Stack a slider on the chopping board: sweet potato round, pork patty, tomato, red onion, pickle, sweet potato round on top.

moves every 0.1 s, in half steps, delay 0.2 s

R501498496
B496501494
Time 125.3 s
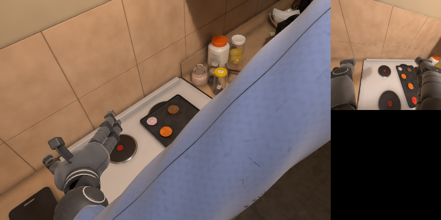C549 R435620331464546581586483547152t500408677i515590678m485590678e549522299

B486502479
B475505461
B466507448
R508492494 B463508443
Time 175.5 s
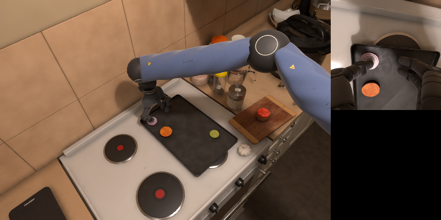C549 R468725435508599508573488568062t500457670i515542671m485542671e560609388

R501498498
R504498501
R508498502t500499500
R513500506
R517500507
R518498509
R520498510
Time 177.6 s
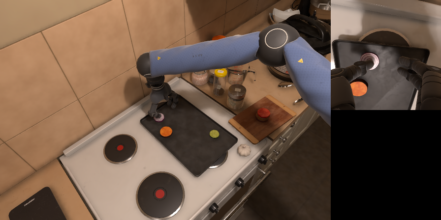C549 R476725440508599508573488568062t500458669i515542671m485542671e568608393

R471494469490490508500i500495492m500495492
R466500466489490509500i500497496m500498496
R472508472492492508500t500500498
R486512482t500500499
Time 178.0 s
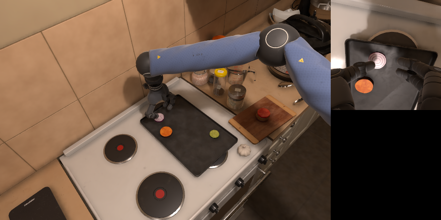C549 R471725436504600503569495572051t500463662i515536662m485536663e568608393

R494508490t500501502i500499499m500499499
Rt500502504i500497499m500497499
Rt500501499i500501500m500500499
Ri500501500m500501500
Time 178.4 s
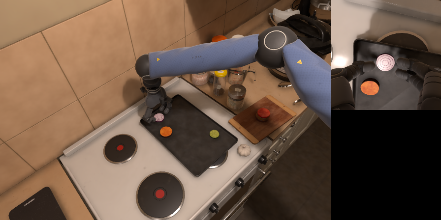C549 R468727433501600500568499574049t500463661i515534661m485535661e567610393

R501498496
R499500498
R497502497
R497504497
R499504496
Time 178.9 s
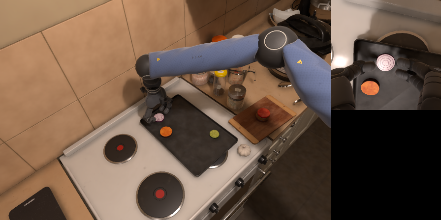C549 R468727433501600500568499574048t500464660i515535661m485535661e567610394

R499504496
R501504498
R501506498
R501506496
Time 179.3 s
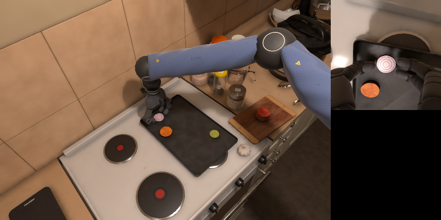C549 R468729433501600500568499574048t500464660i515535661m485535661e567611393

R499504496
R501502496
R501502496
R501502496
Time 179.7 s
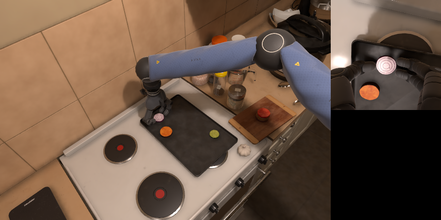C549 R467730433501600500568499574049t500464660i515535661m485535661e567612394

R499504498
R501504498
R501496496
Rt500499500
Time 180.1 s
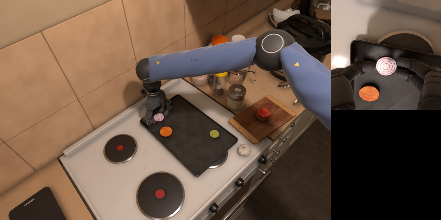C549 R467731433501600500568499574048t500464659i515535661m485535660e566613394

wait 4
R501496498
hold
hold
hold
Rt500508499i500492499m500491499
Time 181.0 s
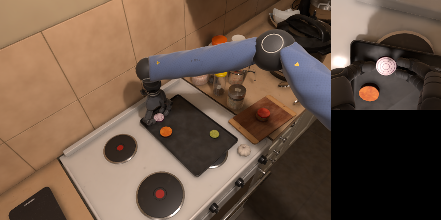C549 R468731433501600500568499574049t500463659i515535660m485535661e567613394

Rt500512499i500488499m500488499
Ri500488500
Rt500501500i500499500m500499500
Rt500503498i500499499m500498499
Rt500505498i500497498m500497499
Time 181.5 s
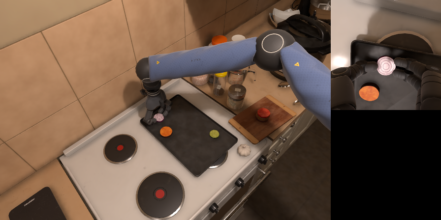C549 R468731433501600500568499574036t500470660i515528661m485528661e567613394

Rt500506498i500496498m500496498
hold
hold
hold
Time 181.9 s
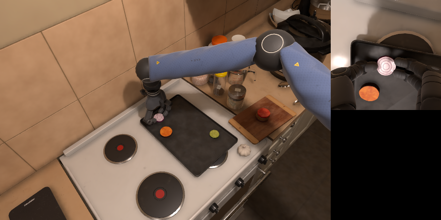C549 R467731433501600500568499574037t500470659i515529660m485529660e566613394

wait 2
R501494496t500504498i500497499
R501488496i500498499
R501480498t500503499m500498500
R501472498
R503466497
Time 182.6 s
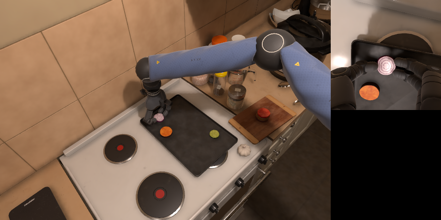C549 R468730433501600500568499574036t500470659i515529660m485529660e567612394

R507464496t500502499i500499500
R511468497
R511478497
R507488496
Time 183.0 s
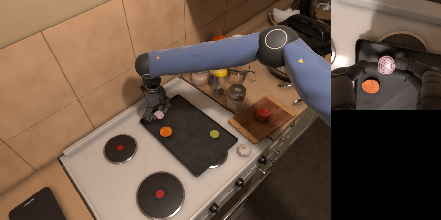C549 R468724433500600500568499574036t500470659i515528660m485529660e568609393

R503494497
hold
hold
R516488496500502500500
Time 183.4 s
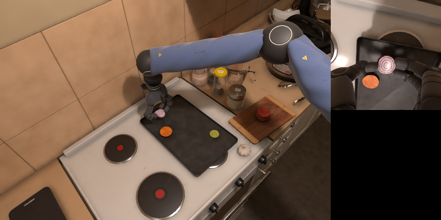C549 R470722433501600500568499574036t500470659i515529660m485529661e570607394

R533478494500506500500
R553468494500512500500
R570464492500516500500
R587458492500518500500
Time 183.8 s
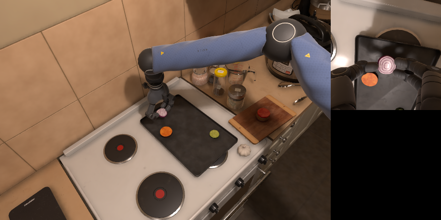C549 R473720433501600501569499572036t500470659i515529660m485529661e574605395

R598458491498518499500
R600462490498516499500
R603466488498516499500
R605472489498516499500
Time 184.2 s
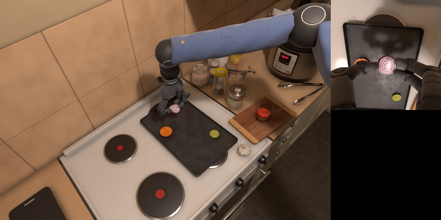C549 R490713431500600501577499563036t500470659i515529660m485529661e593599402

R606476489498518499500
R606478491499518498500e600494515
R606480489499516498500e597494510
R606484489499516498500e599500508
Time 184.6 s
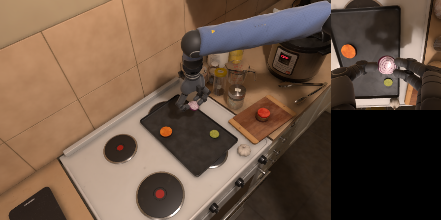C549 R512707430499600501584500554036t500470659i515529660m485529661e617596407

R608488490499516498500e599490500
R608490490499518498500e593482492
R606492489498518499500e598492491
R606498489498516499500e603512495
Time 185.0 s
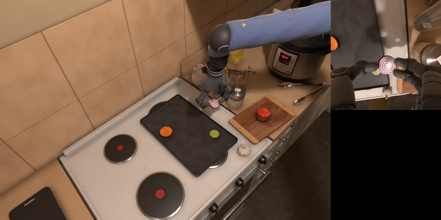C549 R537704428500600501591500542036t500470659i515529660m485529661e645592407

R608502490499516498500e602524497
R608506490499516498500e601530494
R604510491501518498500e602532490
R600516490501518498500e592538490
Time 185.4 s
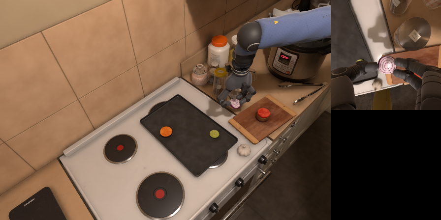C549 R557704426499600500595501532036t500470659i515529660m485529661e662594406

R589520491499516498500e584540489
R577526492499516498500e571540490
R562530492499516498500e556538492
R543530493501516498500e543532495
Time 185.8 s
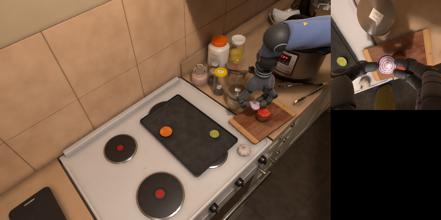C549 R578708424499600500598501520036t500470659i515529660m485529661e682602403

R528530495500512500500
R516526496500508500500
R507518498
hold
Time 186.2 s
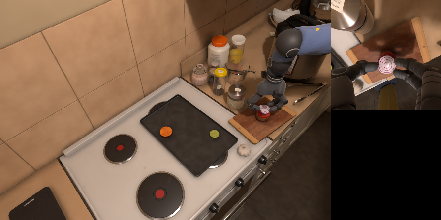C549 R588715423499600500600501509036t500470659i515529660m485529661e692608402

hold
hold
R501498496t500501500i500499500m500499500
Rt500497501i500503501m500502501
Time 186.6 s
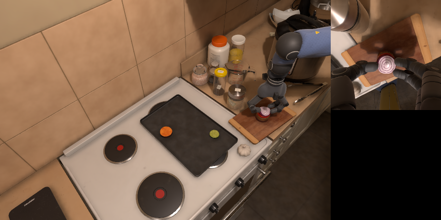C549 R589717423500600500600500507036t500470659i515529660m485529661e693610402

Rt500493502i500506502m500506502
R499496498t500492502i500507502m500507502
hold
hold
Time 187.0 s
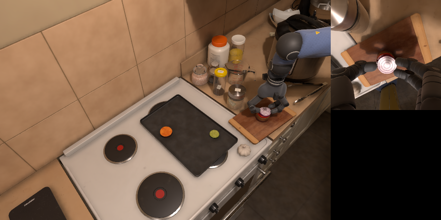C549 R589718423500600500600500507043t500466660i515532662m485532662e693610402

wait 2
R501494498
R499492498
R499490496
R499488496
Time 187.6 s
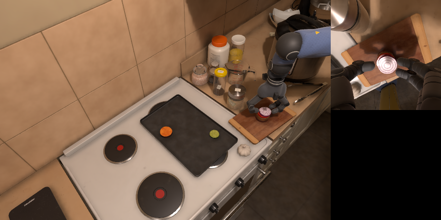C549 R589717424500600500600500507051t500462661i515536662m485536663e693610402

R501484496
R501476498
R501470498
R499466498
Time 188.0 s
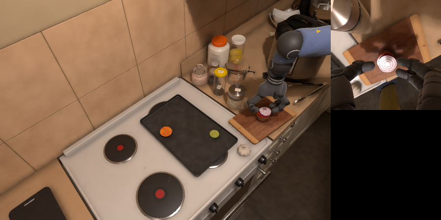C549 R589715423500600500600500507051t500462661i515536662m485536663e693609402

R499470496
R499476496e499490498
R501486498
hold
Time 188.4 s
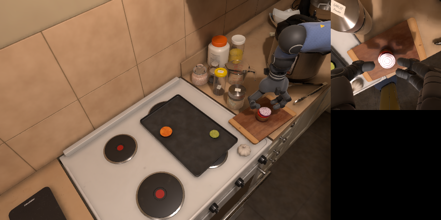C549 R589710423499600500600501507051t500462661i515536662m485536663e693608401

hold
hold
R499496496
hold
hold
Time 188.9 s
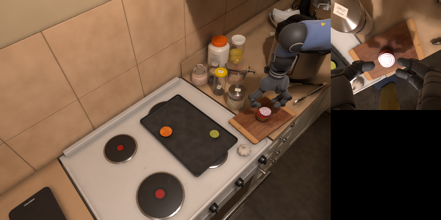C549 R589708424500600500600500507051t500462661i515536662m485536663e693606401

R499496496
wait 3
R486490492500506500500t500503498i500499500m500499500
R469484485500514500500t500507497i500496499m500496499
R444482479500524500500t500502499i500499500m500499500
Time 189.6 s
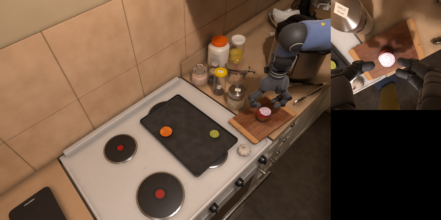C549 R589708423500600500600500507051t500462661i515536662m485536663e693606401

R425484471500530500500t500505498i500496499m500496499e430470514
R408490465500532500500t500508497i500493498m500493498e415468516
R401498461500532500500t500511496i500491497m500491497e408476519
R398508462500532500500t500497501i500501499m500501498e404486520
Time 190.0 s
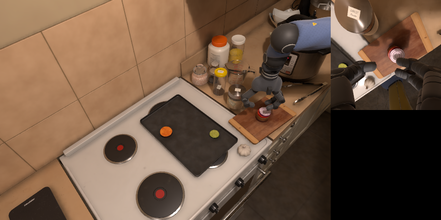C549 R578706420500600500600500492045t500466659i515534662m485534662e683601403

R400518463500534500500e400492518
R402528463499534502500e404504518
R404534464501532502500e407510516
R410544465501532502500i500501500e409518515
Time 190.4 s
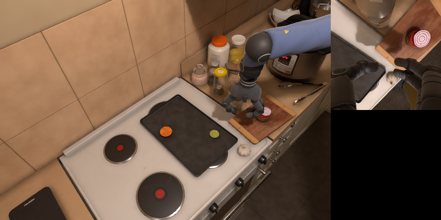C549 R557708413501600500595499468038t500470658i515530660m485530660e661596407

R418550467499532502500e418524513
R435556474499528502500
R455554482499524502500
R478544490501516502500
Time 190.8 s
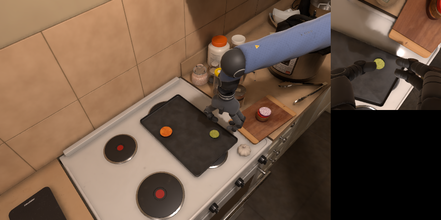C549 R538717406501600500585499447043t500466659i515532660m485533660e640598409

R493530494
R499514496501502502500
hold
hold
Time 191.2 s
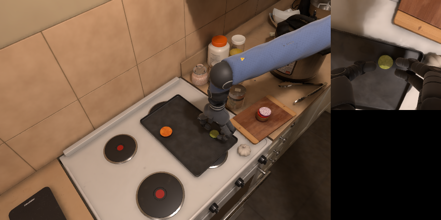C549 R532727404501600500578499437043t500466659i515532660m485533660e632603411

hold
R500500500
R499502502
R501502502
R501502502
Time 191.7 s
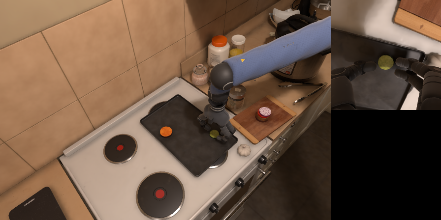C549 R531728404500600500577500437043t500466659i515532660m485533660e633604411

R502504501
R501506498
R499508498
R499508498
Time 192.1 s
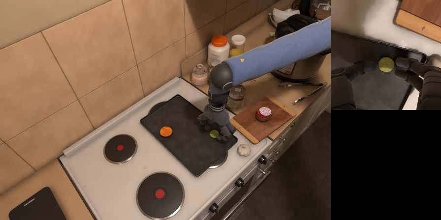C549 R532729405500600500577500437043t500466659i515532660m485533660e633605412

R501504498
R501502498
R501502496
R501504496
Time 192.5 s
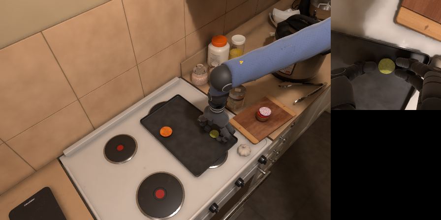C549 R532731405500600500577500437043t500466659i515532660m485533660e632606412

R501502498
R501496498
hold
hold
hold
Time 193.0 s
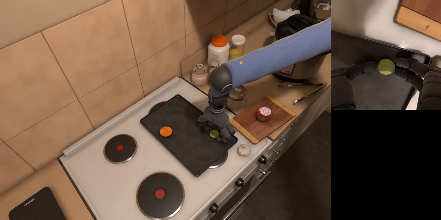C549 R532732405501600500577500437043t500466659i515532660m485532660e632607412

hold
hold
R499496498
R499494498
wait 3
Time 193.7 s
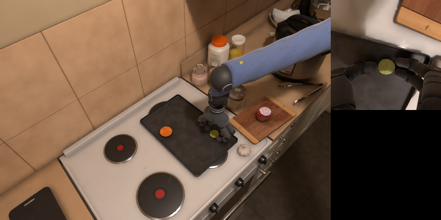C549 R532731405500600500577500437043t500466659i515532660m485533660e632606412

hold
hold
R501496498
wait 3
Rt500509500i500491500m500492500
Rt500513500i500488500m500488500
Rt500512500i500488500m500488500
Rt500502500i500500499m500497500
Rt500500498i500498499m500498499
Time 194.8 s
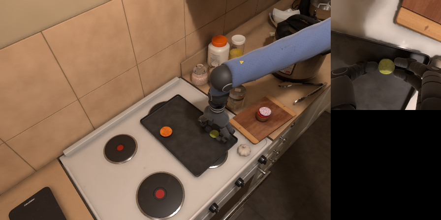C549 R532731405500600500577500437032t500473659i515526660m485528660e632606412

Rt500501497i500497498m500497498
hold
hold
Rt500503499
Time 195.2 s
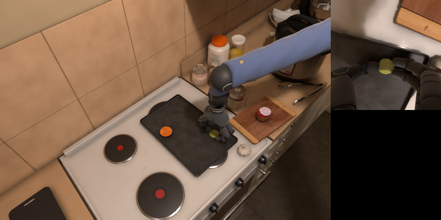C549 R532731405500600500577500437029t500473659i515524660m485526660e633606412

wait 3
R501494498
R501488498t500502499
R499480498i500499500
R499474496
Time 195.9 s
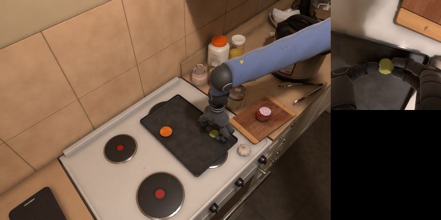C549 R532731405500600500577500437028t500473658i515523660m485525660e633606412

R503468497t500501500m500498500
R509466498
R510470501
R510478501
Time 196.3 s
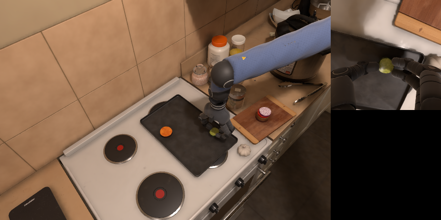C549 R532725405500600500577500437028t500473659i515523660m485525660e634604411

R506486500t500502499
hold
hold
hold
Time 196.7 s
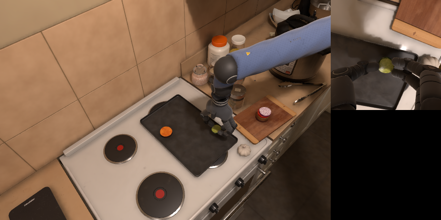C549 R534722406500600500577500436028t500473659i515523660m485525661e637602411

R512488501500498500500
R529476506500496500500
R552462514500494500500e559488495
R573454522500494500500e579486492
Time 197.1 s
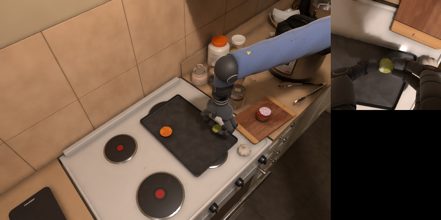C549 R535721406500600500578500437028t500473659i515523660m485525661e638602411

R588454526500494500500e596494491
R598460529500492500500e603504488
R603470534499492498500e605512487
R605476535499492498500e604518485
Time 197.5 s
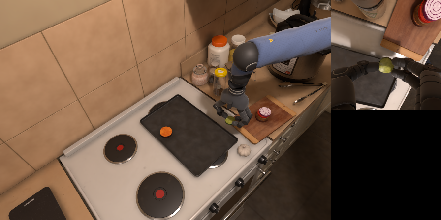C549 R554711412499600500581501442028t500473659i515523660m485525661e660600408

R603484532501492498500e600524483
R600490529501492498500e594528482
R588500526501494498500e579530484
R575512522501494496500
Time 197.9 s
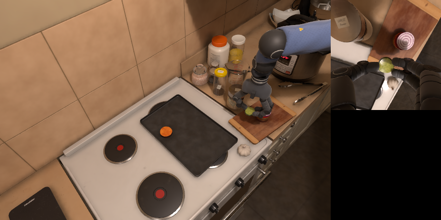C549 R573708418499600500584501446028t500473659i515523660m485525661e677603405

R552520516501494498500
R535528509501494498500
R519526505
R508518500
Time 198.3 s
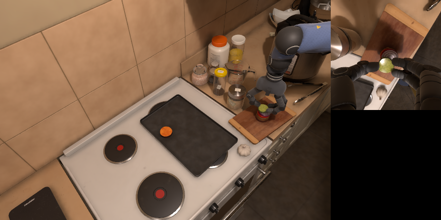C549 R587712423499600499587500450028t500473659i515523660m485525661e691609402

R501508496
hold
hold
R501496498
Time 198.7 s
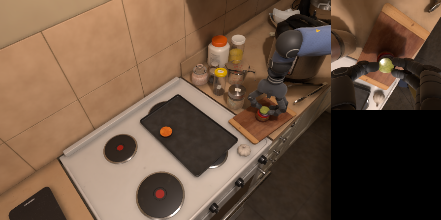C549 R589716423500600499587500451028t500473659i515523660m485525661e693612402

hold
Rt500498501i500503501m500501500
Rt500493502i500509502m500507501
Rt500490503i500513503m500511502
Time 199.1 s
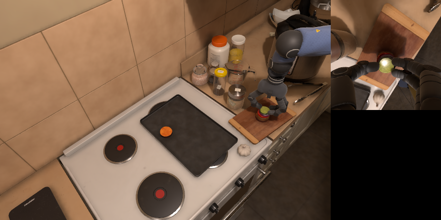C549 R589716424500600500587500451028t500473659i515523660m485525661e693612402

Rt500491502i500511502
hold
hold
hold
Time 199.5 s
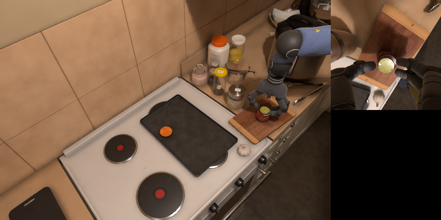C549 R589716424500600500587500451048t500464661i515534663m485535662e693612402

R499494498
R499492498
R499492496
R501490496
R501486496
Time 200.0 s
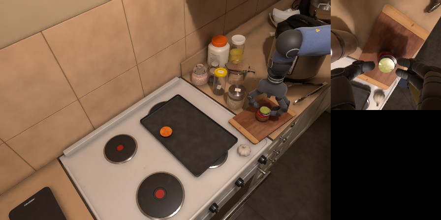C549 R589715424500600500587500451051t500462661i515536663m485536663e693611402

R501480498
R499472498
R499468498e503488495
R499468496
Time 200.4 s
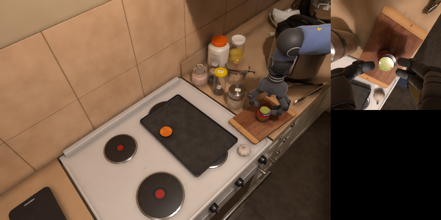C549 R589713424500600500587500451051t500462661i515536663m485536663e693611402

R501474496
R501480496
R501490498
hold
